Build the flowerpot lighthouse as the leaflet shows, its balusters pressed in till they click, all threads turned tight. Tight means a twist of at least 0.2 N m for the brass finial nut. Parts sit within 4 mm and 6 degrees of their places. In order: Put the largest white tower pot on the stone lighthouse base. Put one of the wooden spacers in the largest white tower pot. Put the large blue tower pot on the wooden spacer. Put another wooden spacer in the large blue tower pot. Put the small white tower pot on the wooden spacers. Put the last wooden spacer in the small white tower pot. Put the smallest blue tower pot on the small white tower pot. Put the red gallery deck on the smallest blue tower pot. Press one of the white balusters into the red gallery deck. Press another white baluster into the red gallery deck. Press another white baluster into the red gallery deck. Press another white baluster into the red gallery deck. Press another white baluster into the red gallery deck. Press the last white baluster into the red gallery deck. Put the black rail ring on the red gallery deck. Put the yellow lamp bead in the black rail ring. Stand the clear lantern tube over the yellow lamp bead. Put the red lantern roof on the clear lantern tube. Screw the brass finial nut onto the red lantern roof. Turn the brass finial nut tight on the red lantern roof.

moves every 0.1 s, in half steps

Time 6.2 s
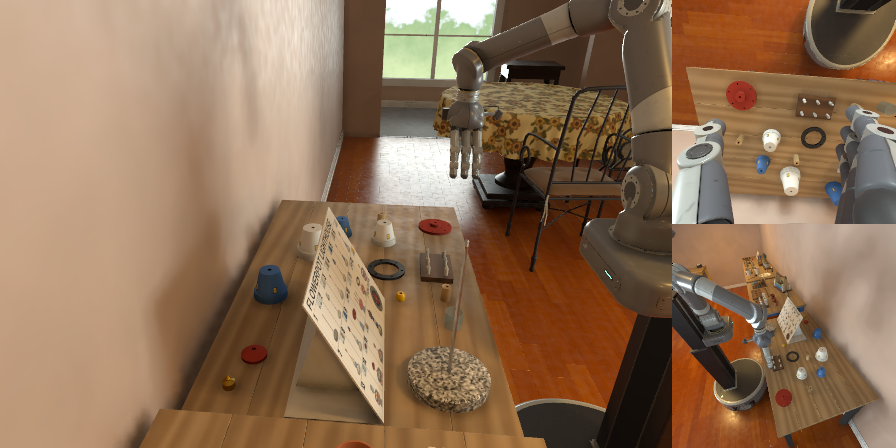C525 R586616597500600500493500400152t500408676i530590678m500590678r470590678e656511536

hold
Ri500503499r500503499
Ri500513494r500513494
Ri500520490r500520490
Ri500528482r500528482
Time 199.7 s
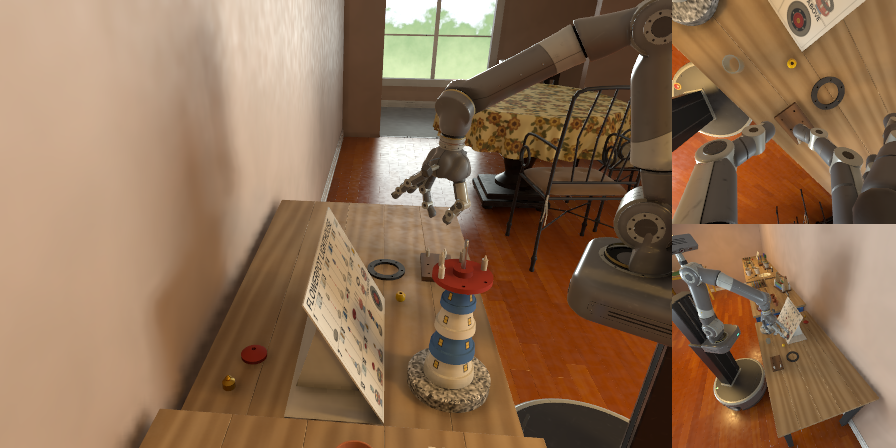C525 R563632540496600504433494574024t500476676i530624657m500523678r470624657e647517502

R510554592503514501500
R511556589503514501500
R510558587503514501500
R510562584503514501500
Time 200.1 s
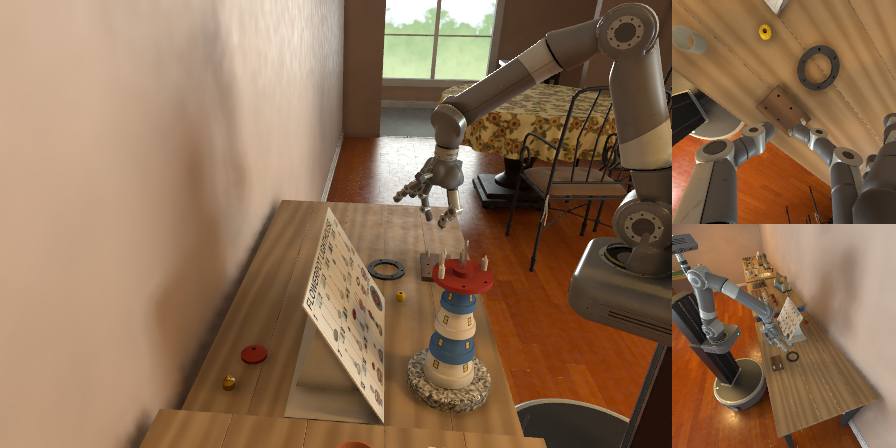C525 R565645560497600505442494581024t500476676i530624657m500523678r470624657e638520512

R507568579501514502500
R504568574501514502500
R504566562503512501500
R503562552503510501500
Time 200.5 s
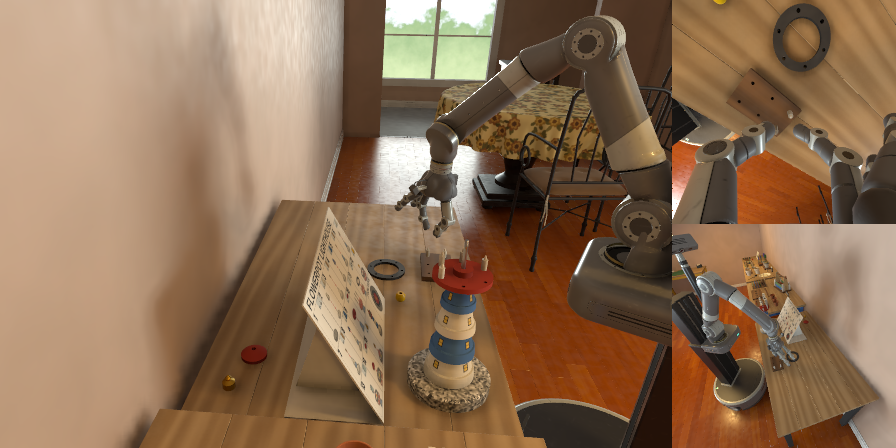C525 R566660575497600506450494586024t500476676i530624657m500523678r470624657e629527523

R503556536
R500548523501504502500
R499536510
R499524503
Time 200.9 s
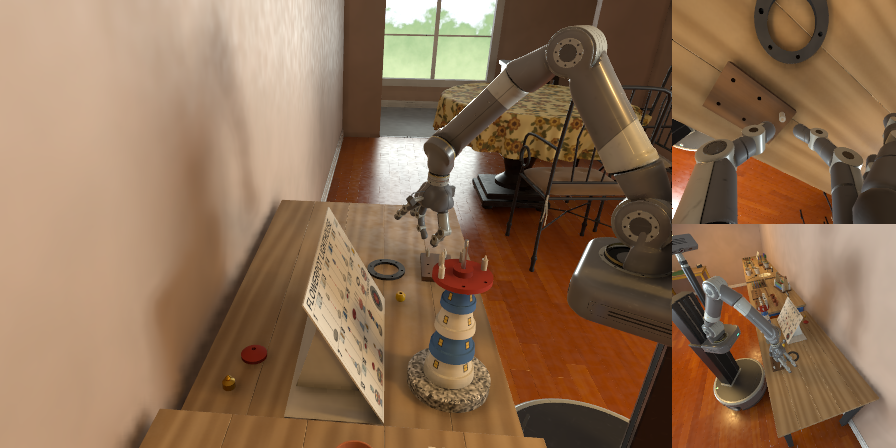C525 R566669580497600506452493588024t500476676i530624657m500523678r470624657e624532530

R502514499503500501500
hold
R499498498
hold
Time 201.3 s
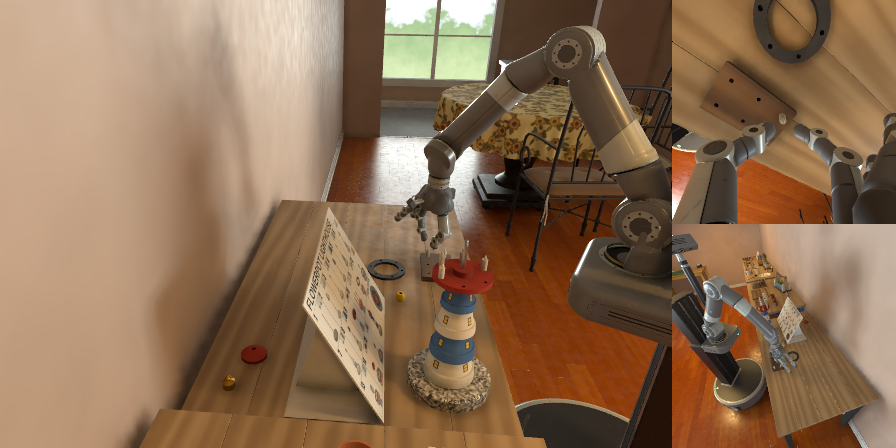C525 R566670580497600507452492588024t500476676i530624657m500523678r470624657e623532530

hold
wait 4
R503514501
R504526500
R504530500
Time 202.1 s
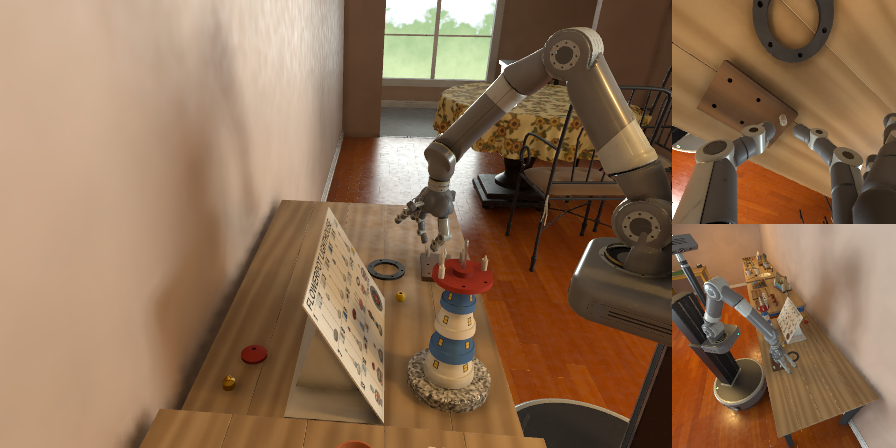C525 R567673580497600507452492588024t500476676i530624657m500523678r470624657e622533531

R502528499
R500522500
R500516500
R500508500
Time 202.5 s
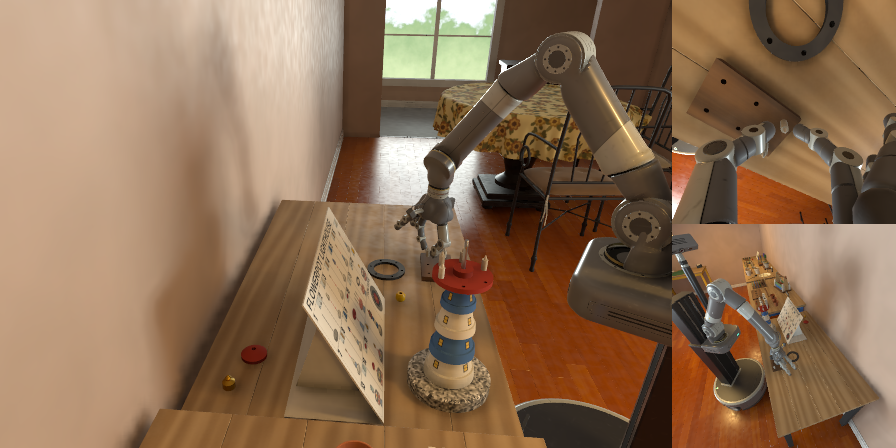C525 R567678580497600507452492588024t500476676i530624657m500523678r470624657e620535533

hold
R500500500
hold
Rt500504500m500496500
Rm500495500
Rt500504500
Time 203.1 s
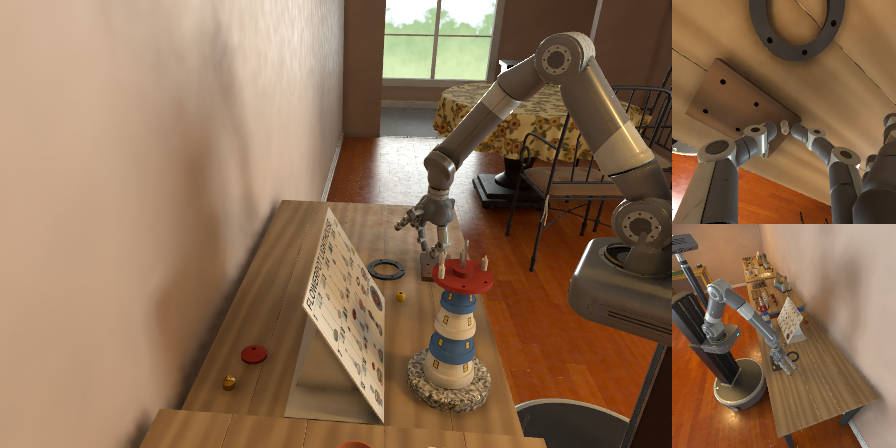C525 R567679580497600507452492588019t500478676i530624657m500520678r470624657e620536533

Rt500504500m500495500
Rt500504500m500495500
Rt500504500m500495500
Rt500504500m500495500
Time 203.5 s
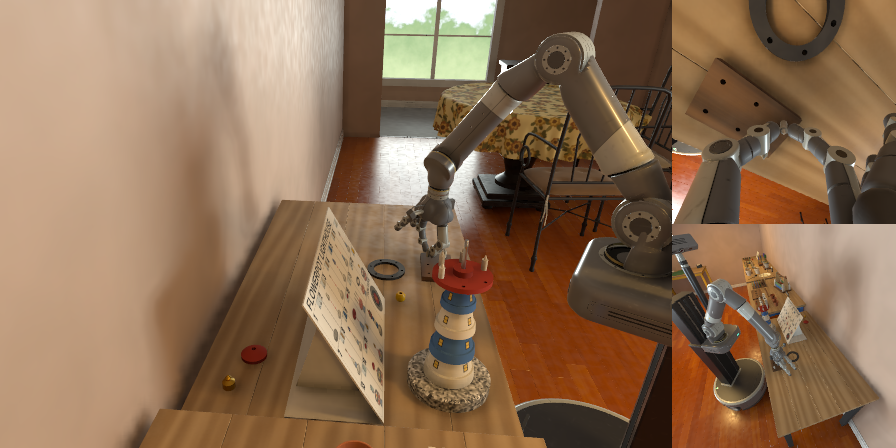C525 R567679580497600507452492588009t500482676i530624657m500515678r470624657e620536533

Rt500504500m500495500
Rt500503499i500499502m500493497r500499501
Rt500508496i500496504m500486493r500494505
Rt500512494i500493506m500479489r500493506
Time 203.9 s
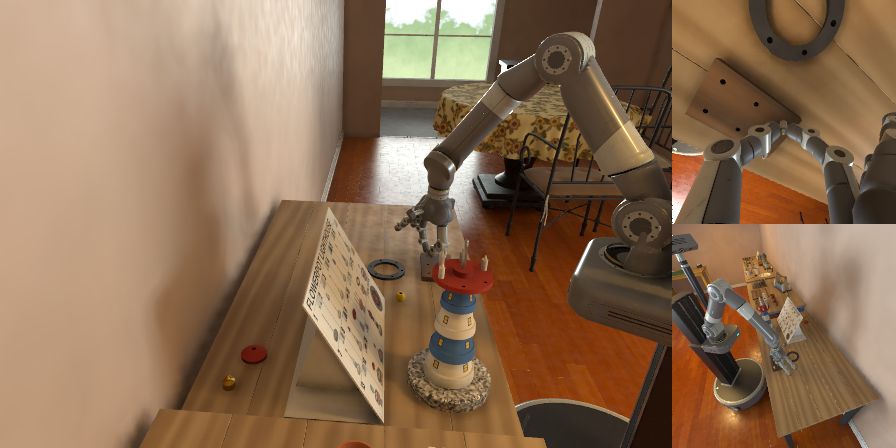C525 R567679580497600507452492588006t500484675i530623659m500513678r470621660e620536533

Ri500493506m500481491r500492506
Rt500512495i500492506m500481491r500492506
Ri500492506r500492506
Ri500492506r500492505
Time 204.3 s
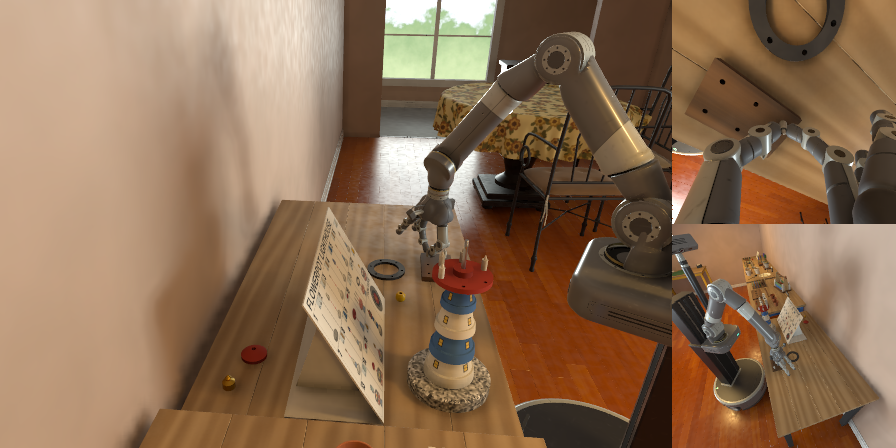C525 R567679580497600507452492588005t500484675i530613666m500512677r470612667e620536533

R500496500i500492505r500492505
R500486500i500492505r500492505
R500472496500498500500i500492505r500492505
R499458482500494500500i500492505r500492505
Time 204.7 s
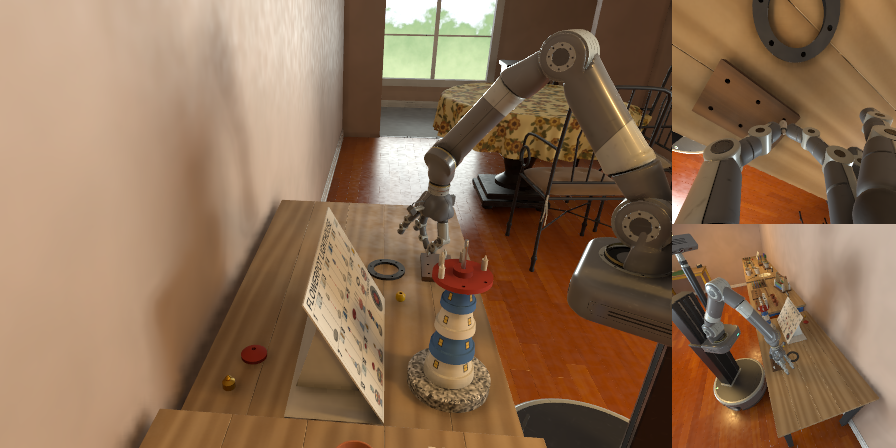C525 R567674579496600507451492587005t500484675i530604672m500512677r470603673e621534531

R498448469500488500500i500493504r500493504
R498438453500484500500
R496428442500478500500
R495422436499476498500
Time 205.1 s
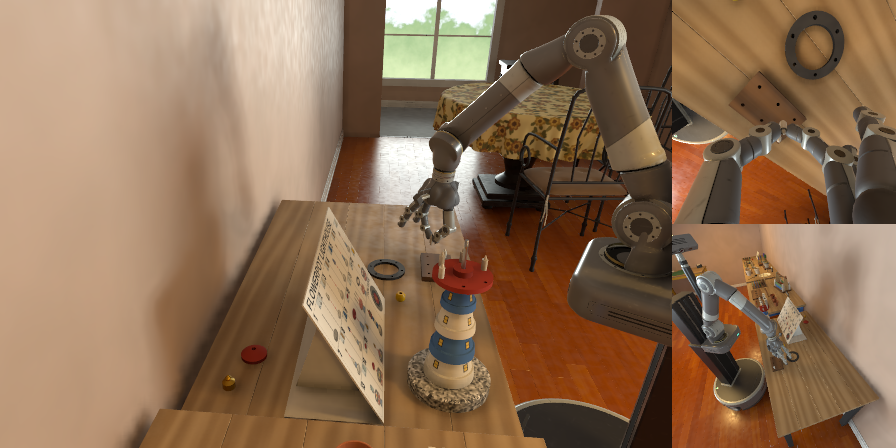C525 R566660568495600507440491579005t500484675i530599675m500512677r470597676e629526522

R495420433499476498500
R494422434499476498500
R494422431497474499500
R494422431497474499500
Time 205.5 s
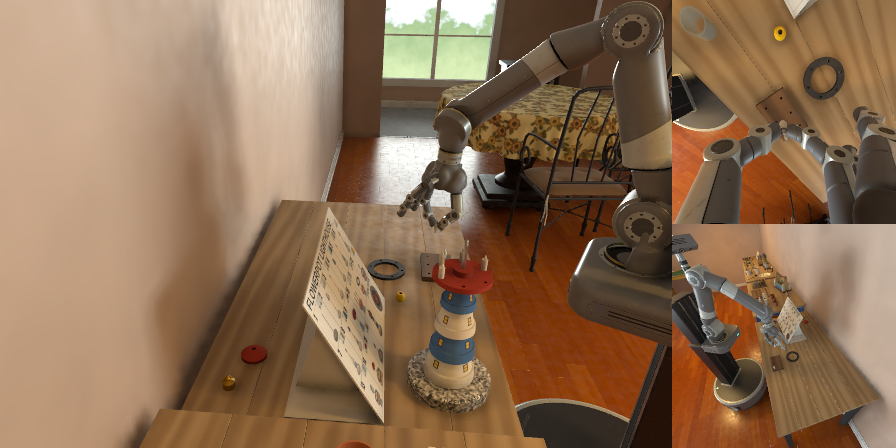C525 R565642553494600506426492566005t500484675i530598675m500512677r470597676e640520510

R493422430499474498500
R492424428499472498500
R493426425499470498500
R493428425499470498500
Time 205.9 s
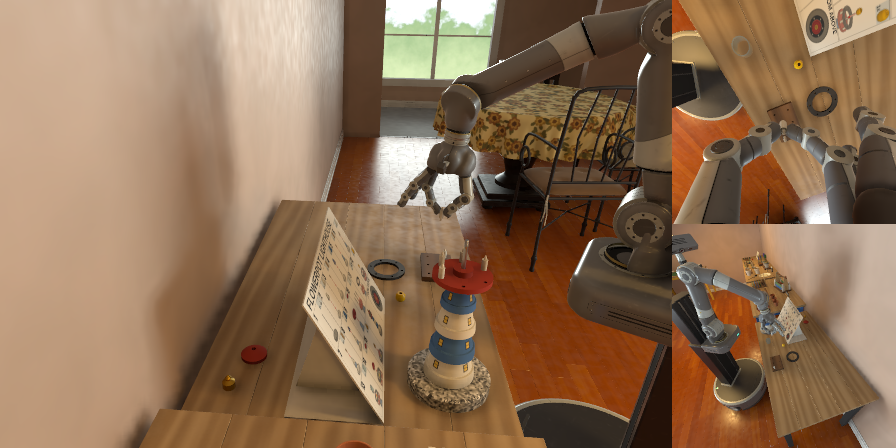C525 R564626537493600505413492549005t500484675i530598675m500512677r470597676e651516500

R491430422497468499500
R491436417497466499500
R491444417499466498500
R491450415499466498500
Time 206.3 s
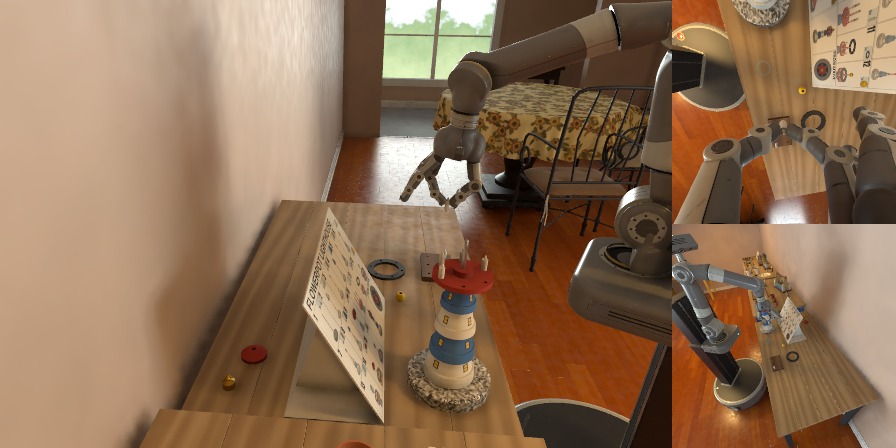C525 R562612519493600503403492525005t500484675i530598675m500512677r470597676e658515493

R492456412497464499500
R496460407498464501500
R500464405500464500500
R503468403499466498500
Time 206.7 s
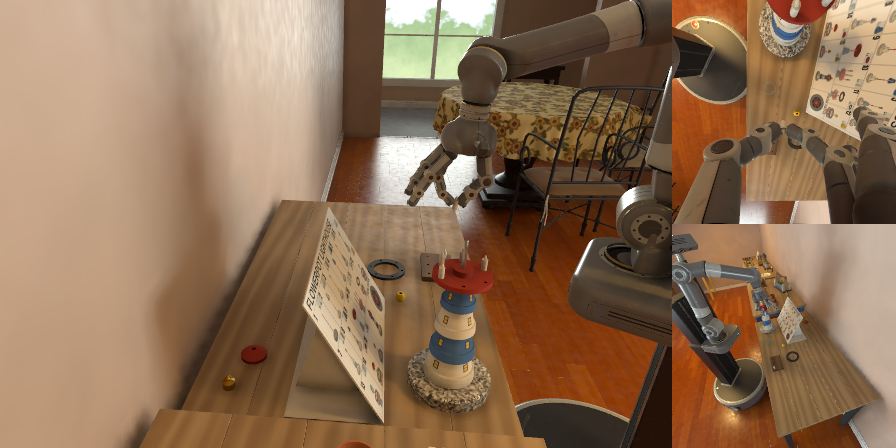C525 R562603498492600501400492497005t500484675i530598675m500512677r470597676e663515489

R506470401497468499500
R508472400497470499500
R510478399500470500500
R509488397500468500500
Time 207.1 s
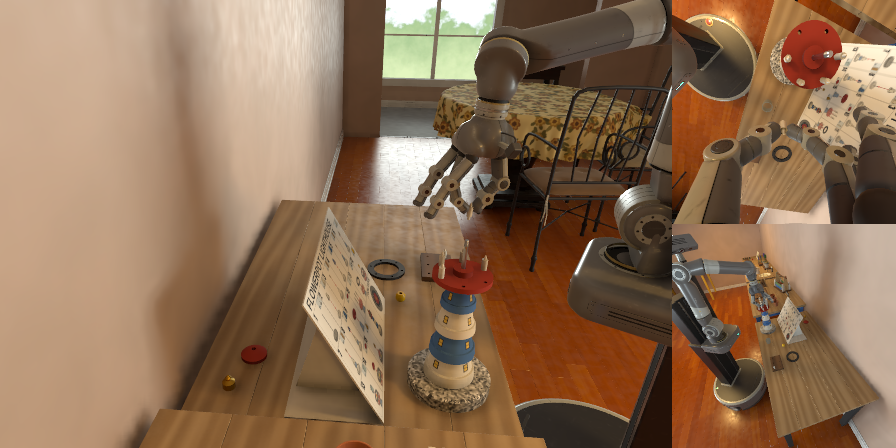C525 R564598475492600499404492474005t500484675i530598675m500512677r470597676e666515487

R509498397499466498500
R506512404497466499500
R503524410497466499500
R502532422498468501500
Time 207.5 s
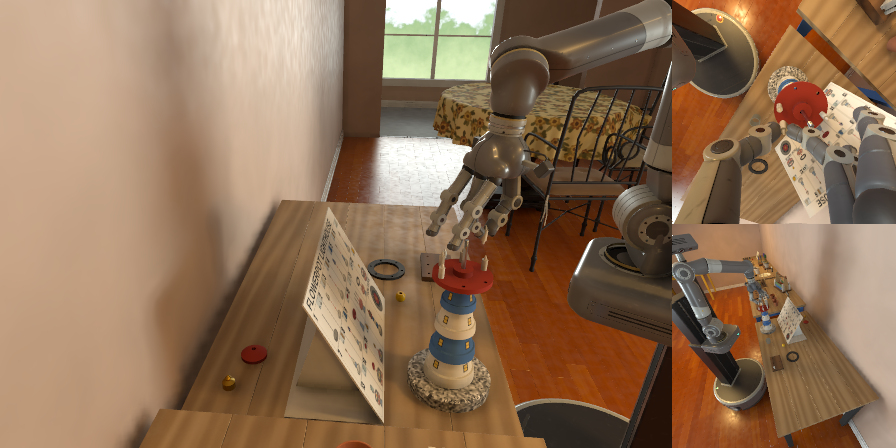C525 R565601454494600497414493450005t500484675i530598675m500512677r470597676e663515488

R501536434498472501500
R502536448498480501500
R501536462498486501500
R500530481498492501500
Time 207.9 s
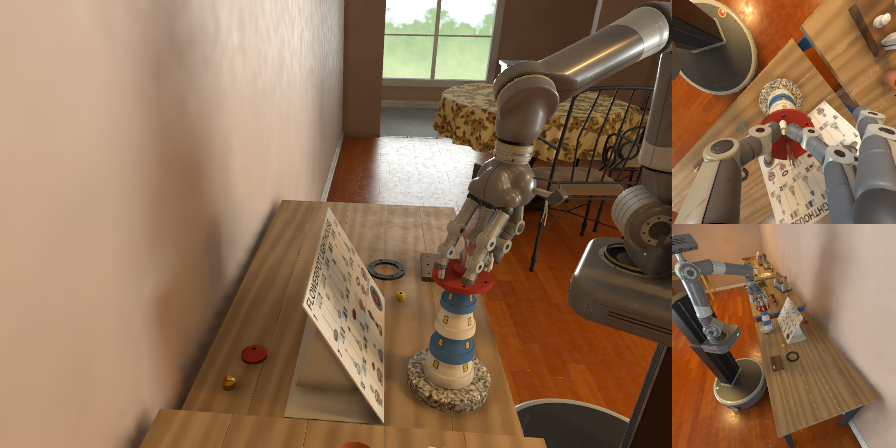C525 R566609444494600496422493438005t500484675i530598675m500512677r470597676e657515488

R500524496
R500512500
R500504500500500500500
hold
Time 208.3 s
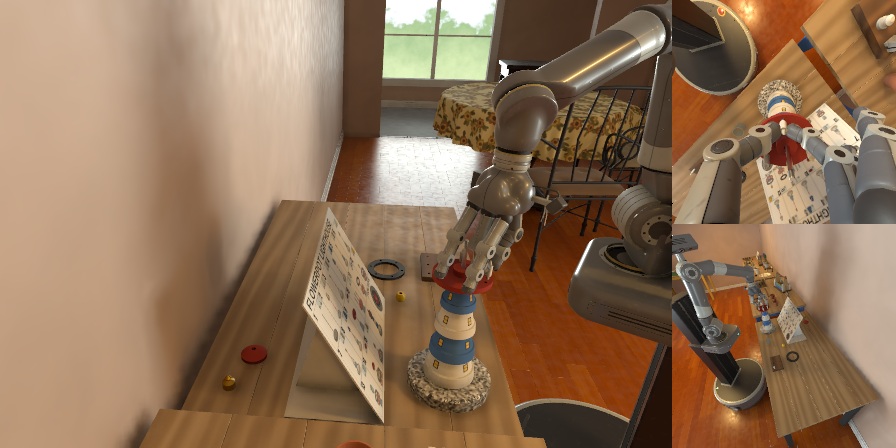C525 R566612444494600495422492438005t500484675i530598675m500512677r470597676e655515489

hold
hold
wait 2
R498502501501500497500t500519491i500500499m500470484r500500499
R497504502501500495500t500526487m500461476
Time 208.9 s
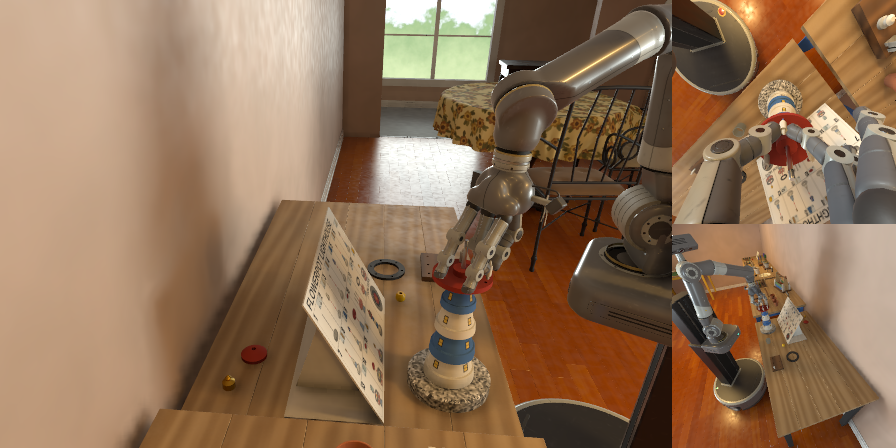C525 R566612444495600496422493438004t500485675i530598675m500512677r470597676e654516489

R495508503501500495500t500527486i500499500m500460475r500499500
R497508502i500497501
R500506500r500498501
R500506500
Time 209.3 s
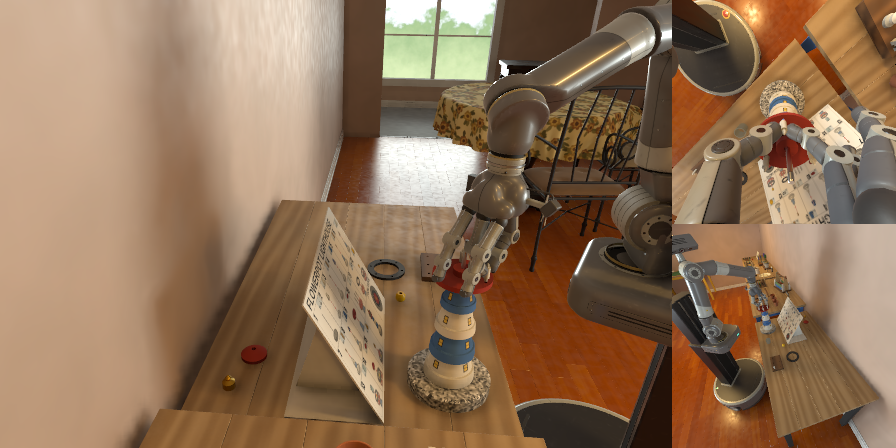C525 R565613444497600496422495438003t500486675i530596676m500512677r470596676e651516489

R500508500
R500508500
R500506500
hold
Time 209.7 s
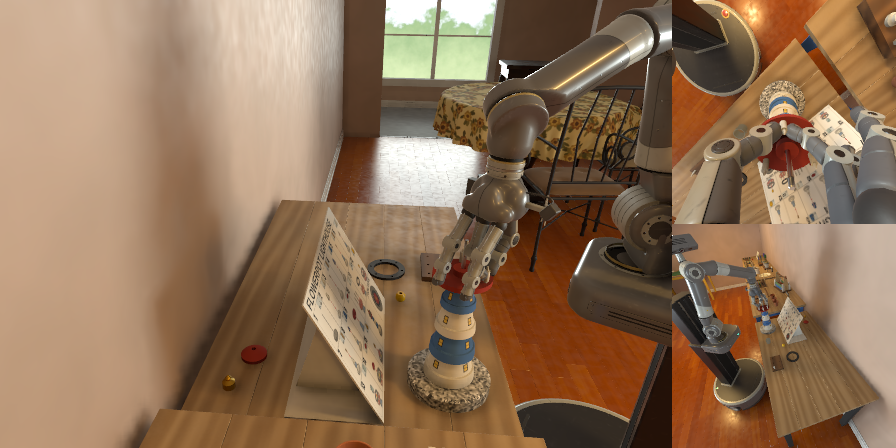C525 R565615444497600496422495438003t500486675i530595676m500512677r470595676e651516489

hold
hold
R500502500
R502510499504500502500
R503518498506500506500
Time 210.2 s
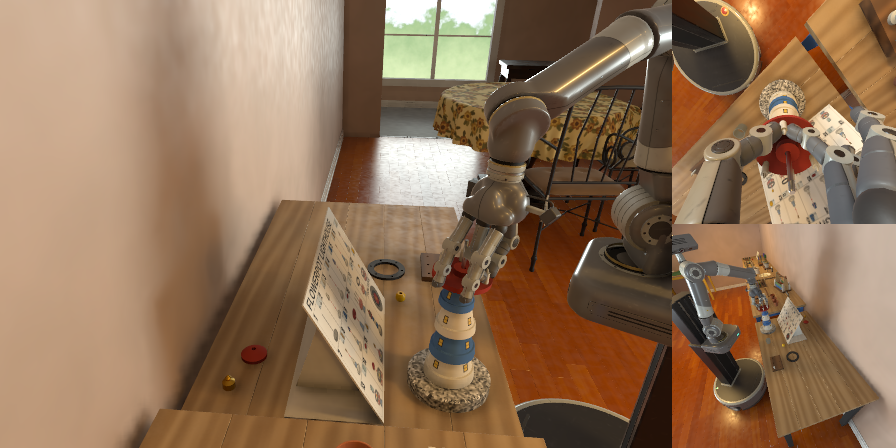C525 R565616444496600498422495438003t500486674i530595676m500512677r470595676e651516489

R503520498507500508500
R503522501506500506500
R502518499504500502500
R503514501503500501500
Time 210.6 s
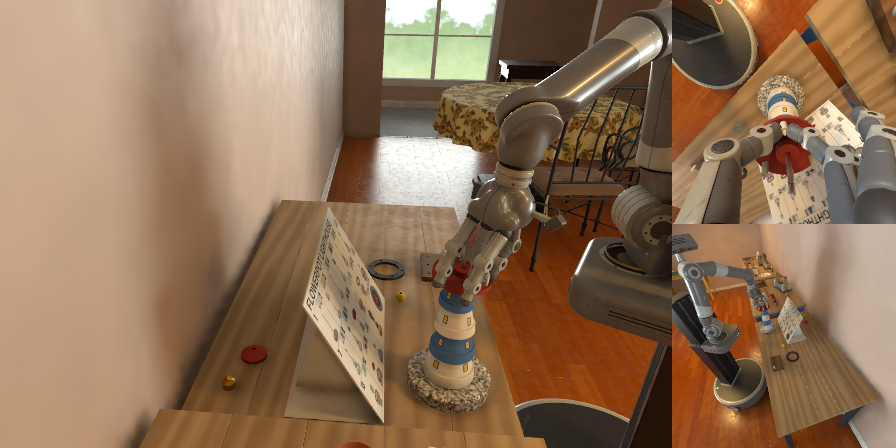C525 R565617444491600501422494437003t500486674i530595676m500513677r470595676e652516489

hold
hold
R501516502
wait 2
R499500503495500491500t500515493m500474487
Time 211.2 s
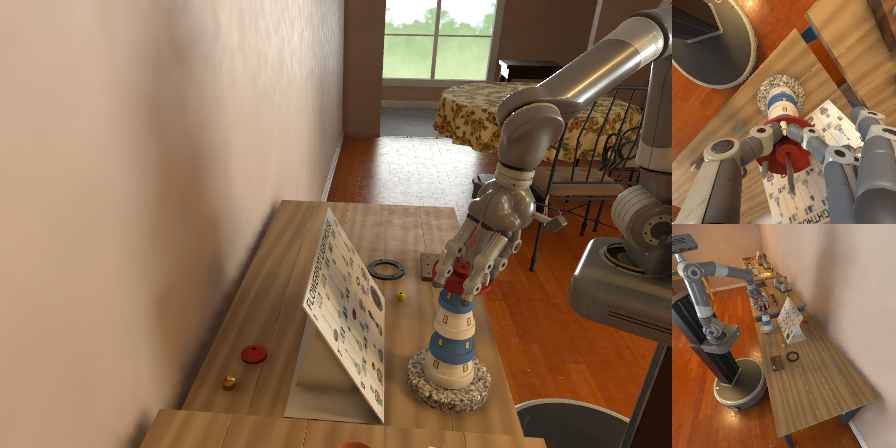C525 R565617444491600501422494437003t500486674i530595676m500513677r470595676e653516488

R498488504490500487500t500503499m500495499
R498488504492500491500t500499500m500501500
R499490503t500498500m500502500
R500484500t500497499m500502499
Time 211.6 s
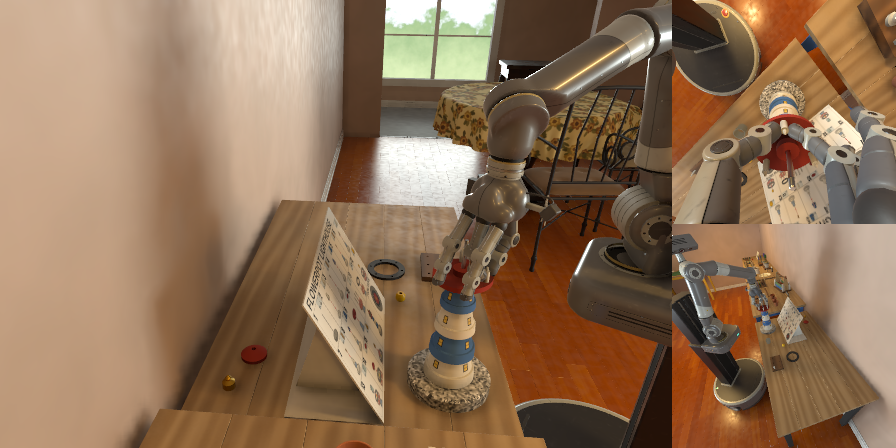C525 R565615444497600496422495438008t500484675i530595676m500515678r470595676e651516489

R498470501t500494500i500505498m500506500r500505497
R498452508500504500500t500491501i500517491m500507500r500516491
R500442519500508500500t500494501i500520489r500517491
R496436537500514500500t500496501i500519488m500503500r500521487
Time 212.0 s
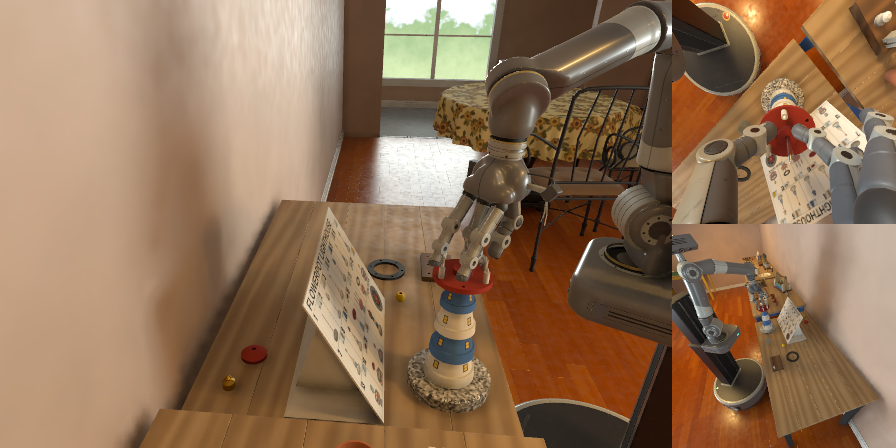C525 R564605446497600496420495440021t500477675i530609669m500522678r470607669e655515489

R492438558500522500500i500514489r500516489
R491460580500528500500i500509492r500511491
R492488596500532500500i500506495r500506495
R491510603502532499500i500504497
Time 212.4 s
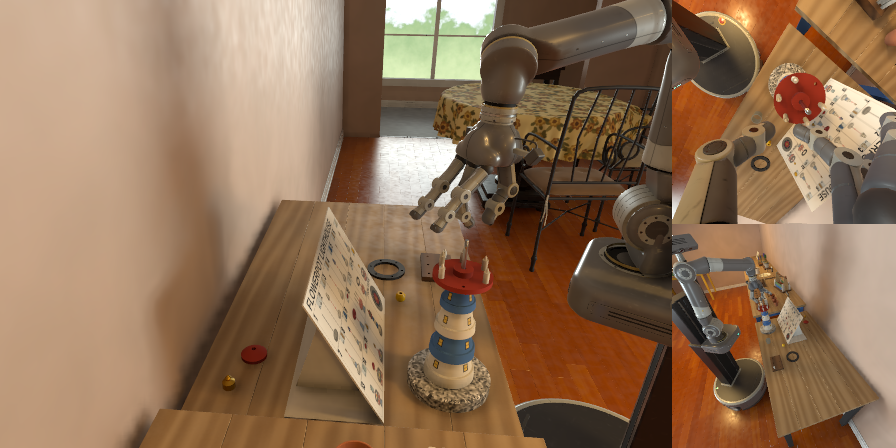C525 R563597460496600496411494454023t500476675i530622659m500523678r470622659e661515489

R491520603502530499500r500504496
R492526600500530500500r500502498
R495528601500530500500
R498530599502530499500r500503497
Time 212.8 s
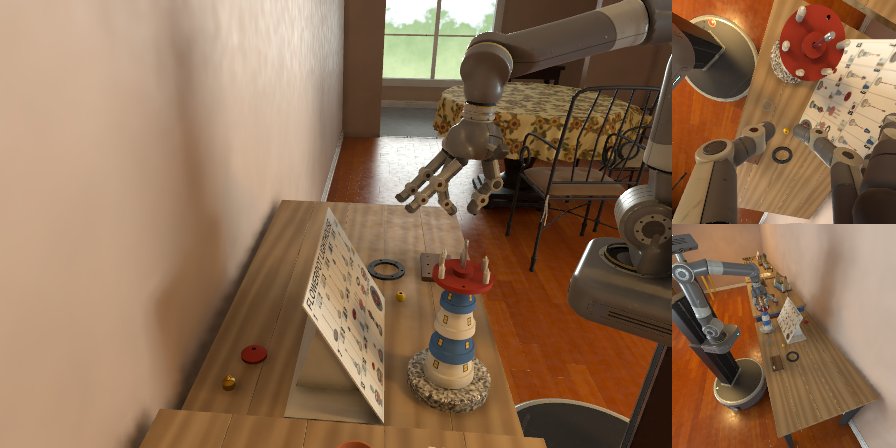C525 R561602485495600497402495480023t500476675i530625657m500523678r470622659e661515490

R501534599503532501500
R503536598501532502500
R504536597501532502500
R506540596503532501500
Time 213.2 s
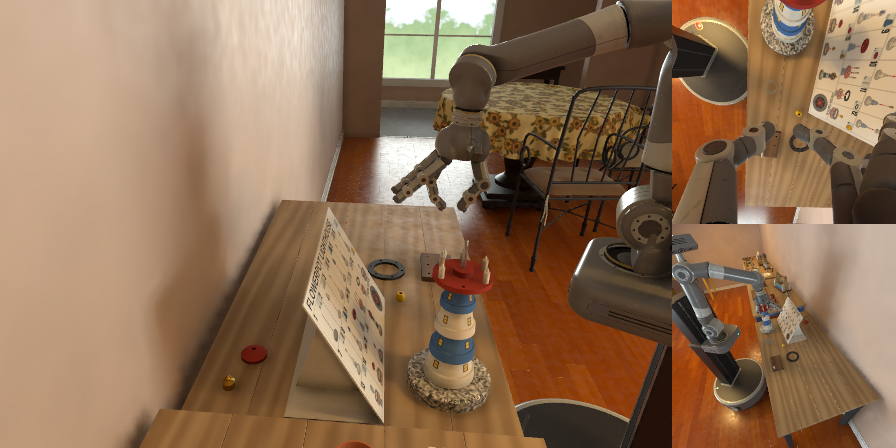C525 R561610507494600499400494504023t500476675i530625657m500523678r470622659e659515492

R509542594503532501500
R513544592501534502500
R514544594501534502500
R516548590503534501500
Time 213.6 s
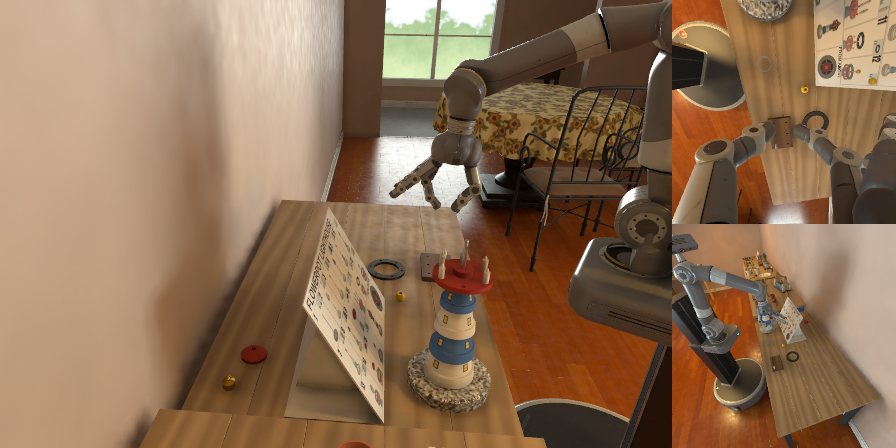C525 R563619528494600501405494529023t500476675i530625657m500523678r470622659e655515496

R518548589503534501500
R520552588503534501500
R519554587503534501500
R518558582501536502500
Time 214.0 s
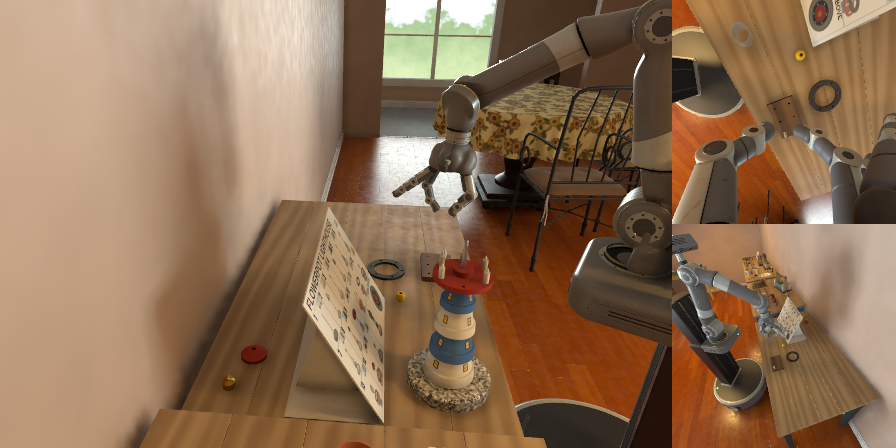C525 R567631548494600503416494553023t500476675i530625657m500523678r470622659e648517503

R522562580501536502500
R523566575503534501500
R525570569503534501500
R525574562503536501500
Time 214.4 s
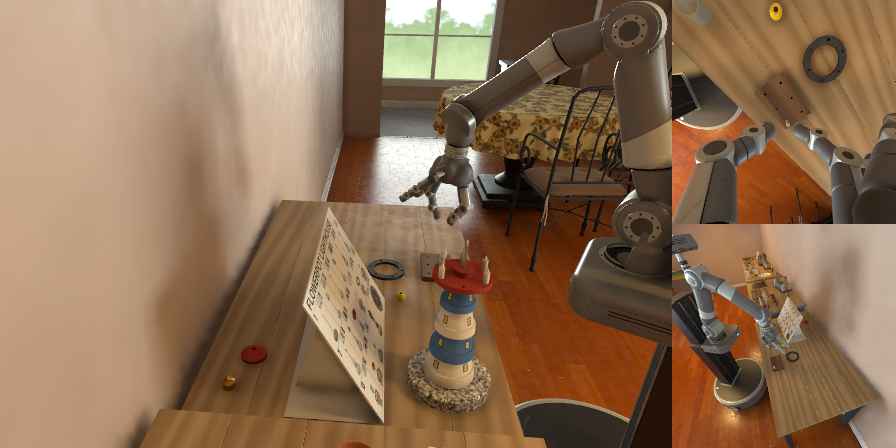C525 R572646565495600505433493574023t500476675i530625657m500523678r470622659e640520513

R526574556503534501500
R523570547503530501500
R519564540501526502500
R515556529500518500500
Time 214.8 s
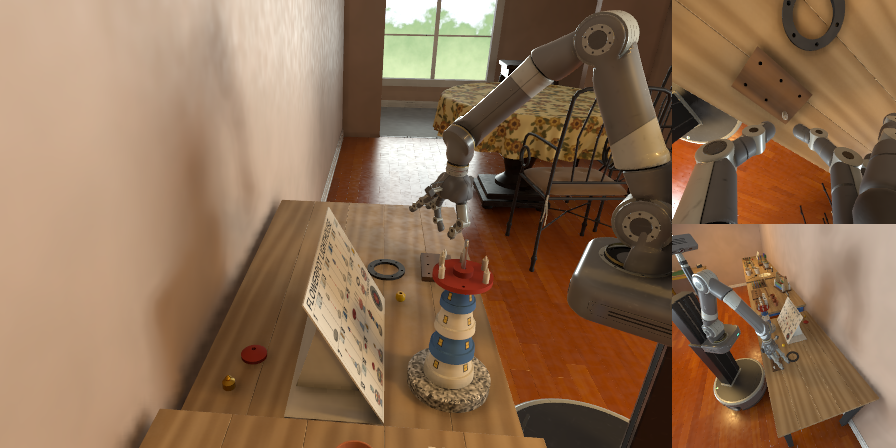C525 R578661576497600506453493588023t500476675i530625657m500523678r470622659e633525522

R508548518502512499500
R502536508
R501524502
R502512499501500502500
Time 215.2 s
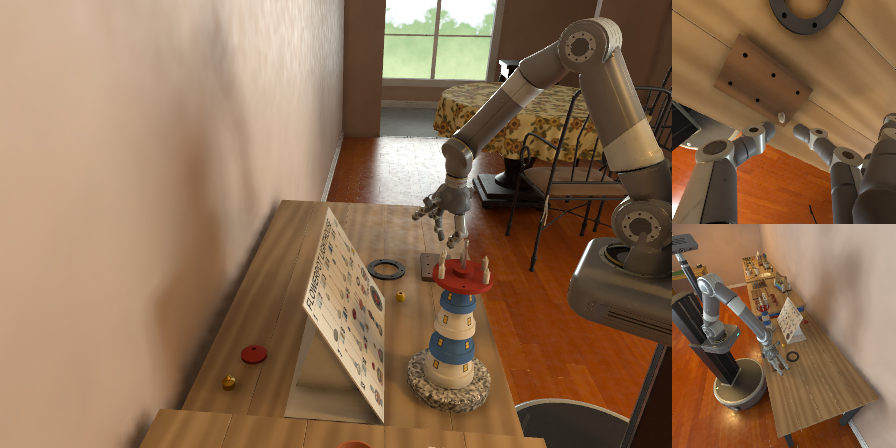C525 R579670578497600507458493590023t500476675i530625657m500523678r470622659e628528526

hold
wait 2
R500500500
hold
hold
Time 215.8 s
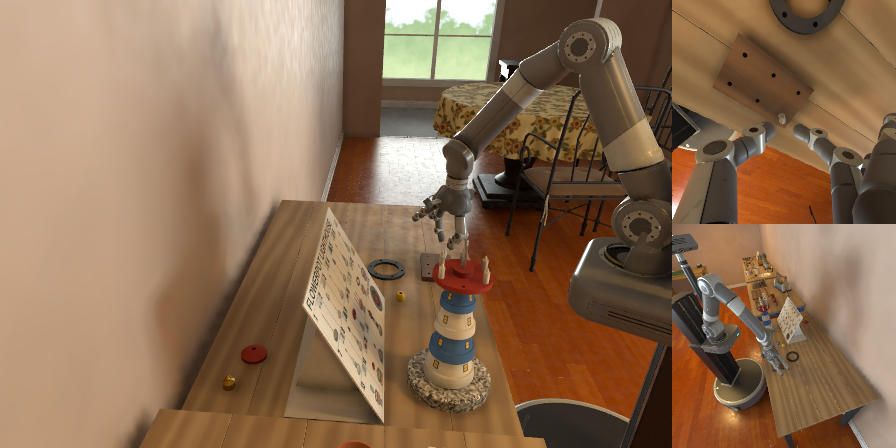C525 R579670578497600507458492590023t500476675i530625657m500523678r470622659e628528526

R503512501
R504526500
R504532500
R502530499
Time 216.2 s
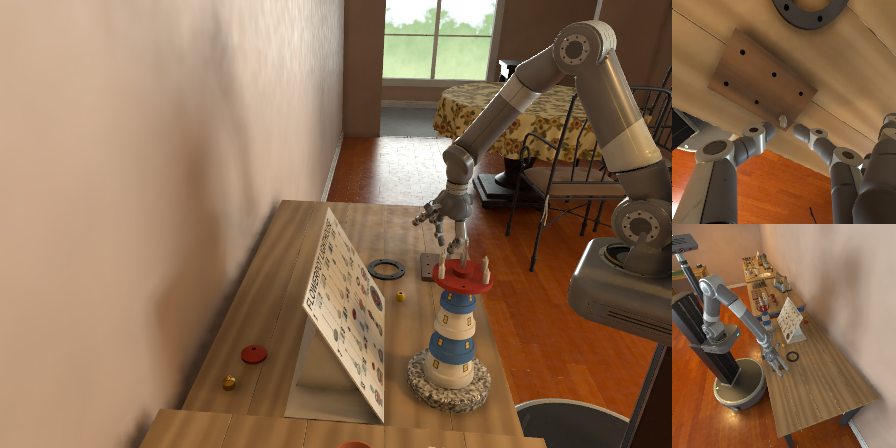C525 R579675578497600507458492590023t500476675i530625657m500523678r470622659e626530528

R500524500
R500516500
hold
hold
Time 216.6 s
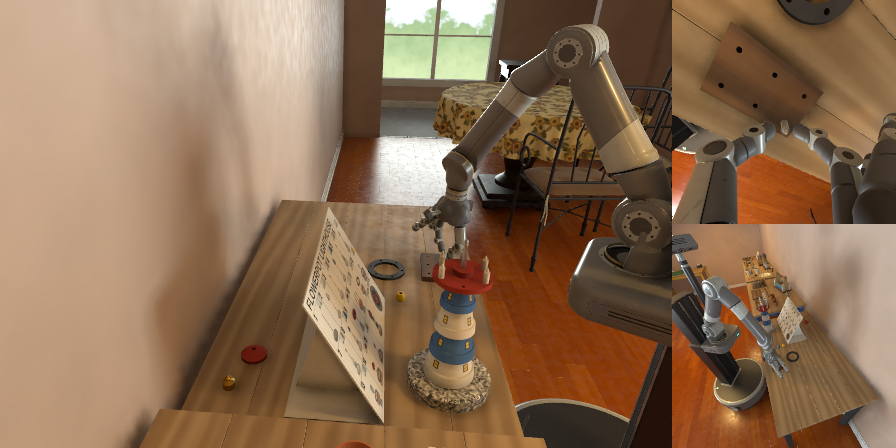C525 R580678578497600507458492590023t500476675i530625657m500523678r470622659e624532530

hold
Rt500504500m500496500r500502498
hold
Rm500496500
Rt500504500m500495500r500503497
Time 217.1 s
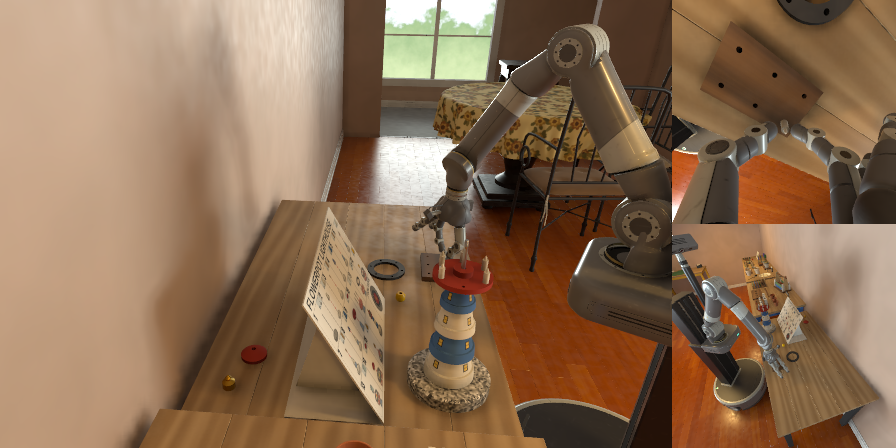C525 R580678578497600507458492590017t500479675i530625657m500519678r470621660e624532530

Rt500504500
Rm500495500
Rt500504500m500495500
Rt500504500m500495500
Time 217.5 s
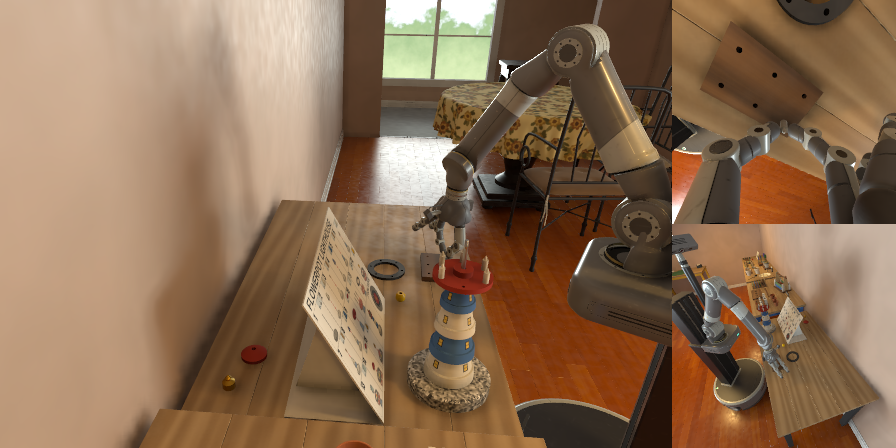C525 R579678578497600507458492590009t500483675i530625657m500515678r470621660e624532530

Rt500501500m500498499
Rt500503498i500498502m500492496r500502499
Rt500507497i500493506m500487494r500497502
Rt500508496i500492507m500486493r500493505
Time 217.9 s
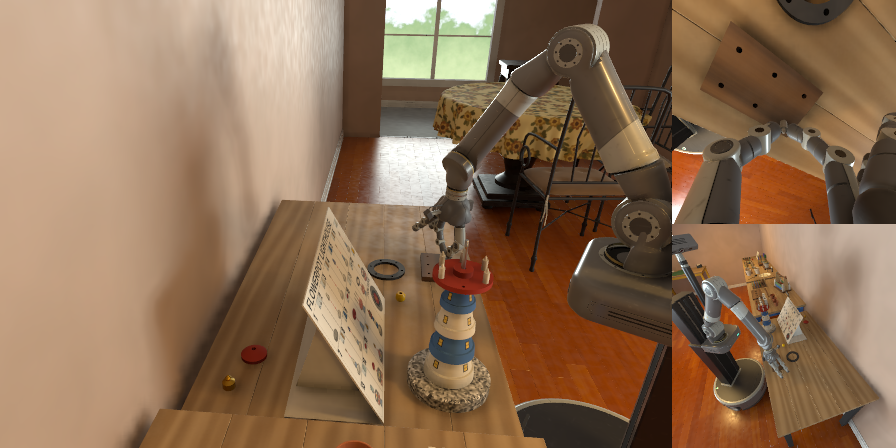C525 R579678578497600507458492590007t500483675i530624658m500513678r470621660e624532530

Rt500509496i500492507m500486494r500492506
Ri500492506m500486494r500492506
Rt500509497i500492506r500492505
Ri500493505m500485494r500492505
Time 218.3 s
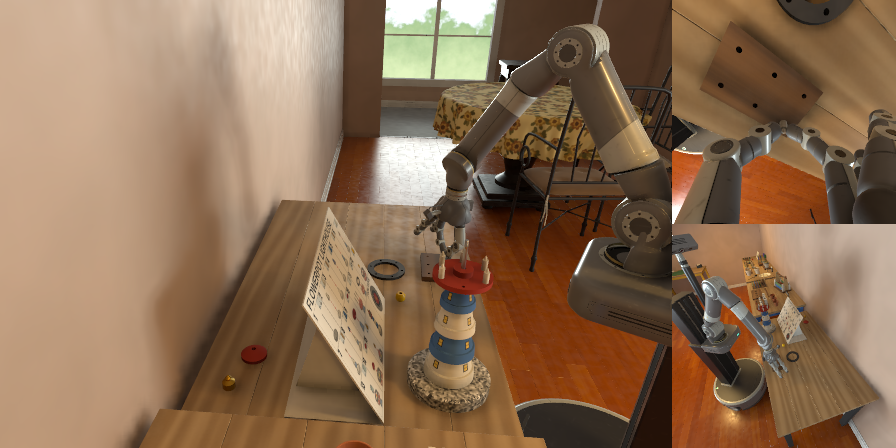C525 R579678578497600507458492590005t500484675i530613667m500513677r470611668e624532530

Ri500493504r500492505
R500492500t500510496i500497502m500484493r500492505
R499478498i500497502r500492505
R495462491500498500500i500495503m500483493r500493503
